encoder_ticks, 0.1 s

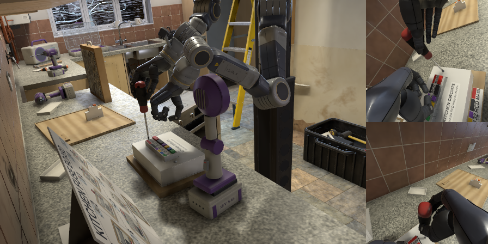R joints -25 57 -45 69 -11 -101 120, 564 131 1138, 46 34 -82, 60 -80 1, 25, tips 15 28 124, 21 68 125, 4 68 125, -13 63 122, -28 65 109. L joints 39 39 -33 90 46 -91 -34, 532 232 1066, 0 0 -100, -75 66 0, 0, tips 18 -37 106, 19 -57 108, 6 -43 74, -10 -40 66, -21 -39 59. Torso joints 728. Base. Camera 868 1016 1402, -41 -83 -37, -87 48 -10
1763,2701,1537,2837,1923,897,3409,25,15,28,124,21,68,125,4,68,125,-13,63,122,-28,65,109,2494,2487,1668,3070,2576,1010,1664,0,18,-37,106,19,-57,108,6,-43,74,-10,-40,66,-21,-39,59,728,0,0,2048

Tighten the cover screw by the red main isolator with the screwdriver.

1779,2695,1536,2859,1936,911,3375,10,15,55,114,20,51,120,5,58,121,-13,63,122,-28,66,109,2494,2487,1668,3070,2577,1009,1665,0,18,-37,106,19,-57,108,6,-44,74,-10,-40,66,-21,-39,59,728,0,0,2048
